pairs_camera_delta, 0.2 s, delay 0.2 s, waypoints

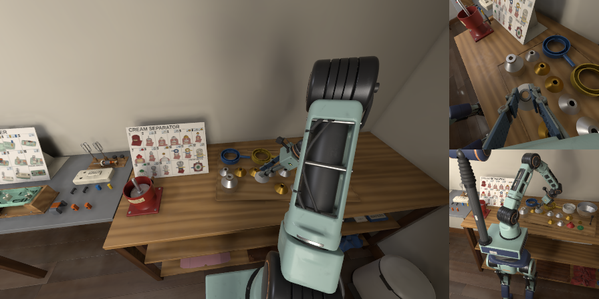R 188 103 779, -56 49 67, 28 -64 71, 27. Base. Camera 761, 0 -74 -67

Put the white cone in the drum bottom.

position x=-89 y=-26 z=-37 rotation rx=+0.1 ry=-0.2 rz=-0.4 grip=-6 | base forward=-1 left=+0 turn_left=+0.0
